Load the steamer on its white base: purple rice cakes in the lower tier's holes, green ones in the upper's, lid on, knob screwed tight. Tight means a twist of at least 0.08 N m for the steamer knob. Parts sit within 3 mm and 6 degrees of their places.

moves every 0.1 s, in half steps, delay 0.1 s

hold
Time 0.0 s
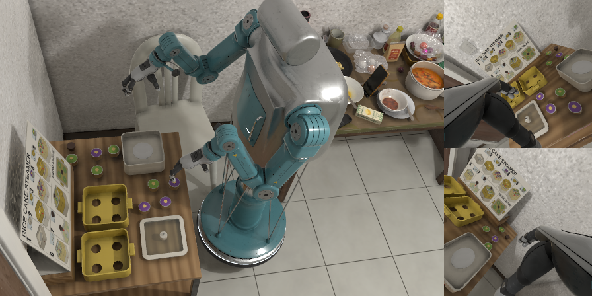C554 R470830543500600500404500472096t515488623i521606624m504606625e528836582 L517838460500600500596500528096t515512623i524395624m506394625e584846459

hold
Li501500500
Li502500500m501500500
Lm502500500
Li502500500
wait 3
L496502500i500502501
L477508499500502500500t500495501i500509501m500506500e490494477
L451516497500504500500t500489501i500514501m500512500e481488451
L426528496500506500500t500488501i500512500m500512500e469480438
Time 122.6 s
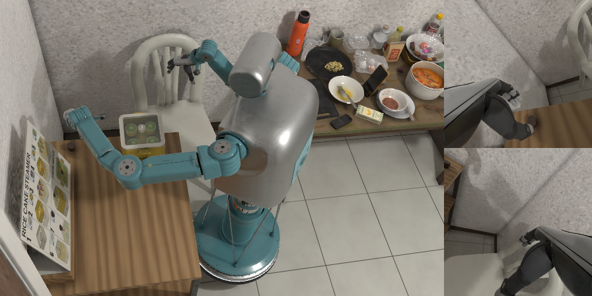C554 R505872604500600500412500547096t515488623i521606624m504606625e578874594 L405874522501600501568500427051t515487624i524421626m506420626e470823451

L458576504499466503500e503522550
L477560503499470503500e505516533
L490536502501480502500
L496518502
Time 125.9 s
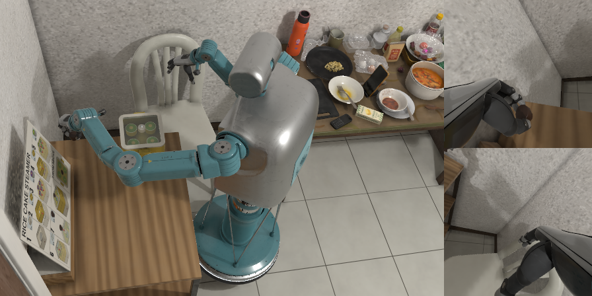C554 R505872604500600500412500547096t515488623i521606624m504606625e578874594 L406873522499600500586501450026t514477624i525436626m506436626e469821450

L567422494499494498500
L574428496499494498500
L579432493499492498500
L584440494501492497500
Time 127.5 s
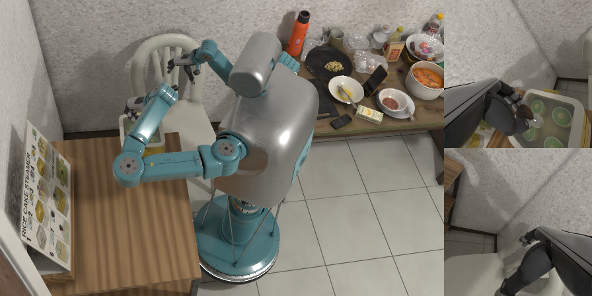C554 R505872604500600500412500547096t515488623i521606624m504606625e578874594 L469840518500600500594500466026t516477625i525436626m507436626e470806441

hold
L500500500
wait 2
L502508499
L504514500
L502518499
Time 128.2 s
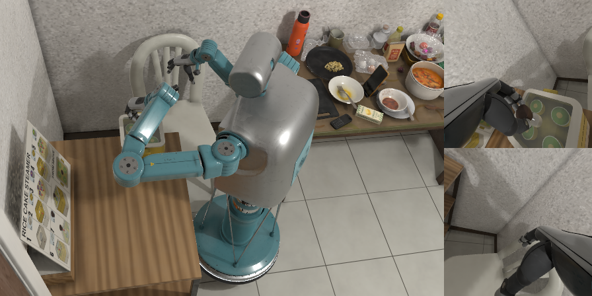C554 R505872604500600500412500547096t515488623i521606624m504606625e578874594 L470841518500600500594500467026t516477625i525436626m507436626e470807441

L500516500
L500512500
L500510500
L500508500
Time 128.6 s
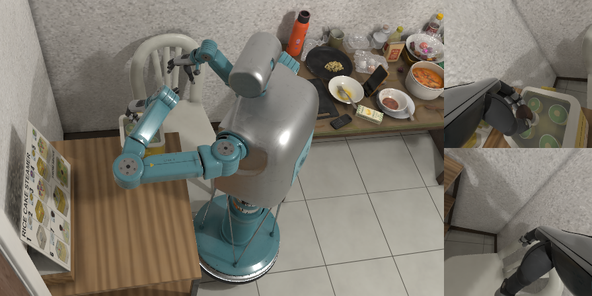C554 R505872604500600500412500547096t515488623i521606624m504606625e578874594 L470844518500600500594500467026t516477625i525436626m507436626e470809441

L500506500
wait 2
Lt500492499i499505499m500503499
L500502500500496500500t501500500i500501500m500501500
L501502502500482500500t500501500i500499500m500499500e496486517
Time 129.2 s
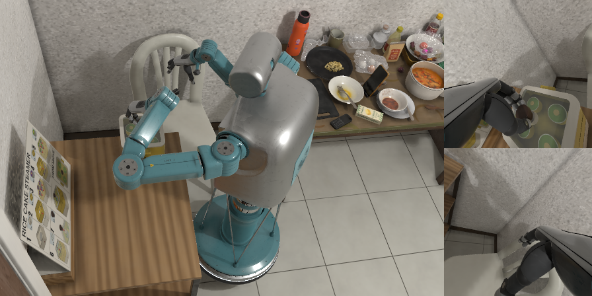C554 R505872604500600500412500547096t515488623i521606624m504606625e578874594 L470845518500600500594500467026t516477625i525436626m507437626e470809441

L503502501500464500500t500501500i500498500m500498500e493470535
L503502503499434498500t500502500i500497500m500497500e492444564
L503502503499410498500t501502500i500497500m500497500e496426586
L501500502498414501500t500505499i499491499m500491499e503428576
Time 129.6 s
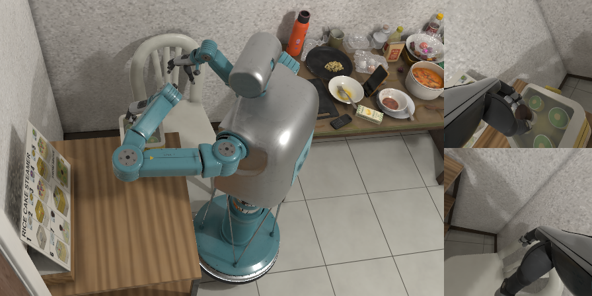C554 R505872604500600500412500547096t515488623i521606624m504606625e578873594 L471846518501600501600499503032t515480625i525433626m507433626e468799453

L502498499499436503500t500502500i499493499m500492499e508446557
L500498500499464503500t500499500i499496499
L500500500m500499500
Lt500498500m500502500
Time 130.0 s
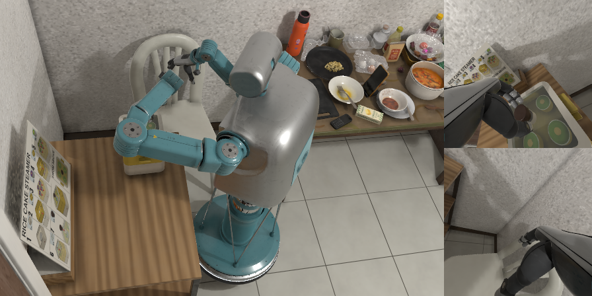C554 R505872604500600500412500547096t515488623i521606624m504606625e578873593 L471845518500600500591500542041t516481625i524426625m507425625e469792461

hold
Lt499496500i500503500m500502500
Lt499495500i500505500m500505500e501490497
L498500501500504500500t500495500
